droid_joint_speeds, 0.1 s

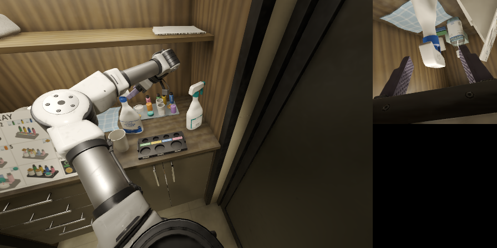R joints -41 113 92 86 116 113 -109, 839 136 344, 20 76 -61, -97 25 -1, 69. Torso joints 649. Base. Camera 253 -13 647, 74 -12 -67, -16 -99 0

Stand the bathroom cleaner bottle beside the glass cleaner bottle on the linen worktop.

[-0.03, -0.04, 0.05, -0.06, 0.06, -0.10, 0.05, 0.37, -0.001, 0.000, 0.000, 0.00]
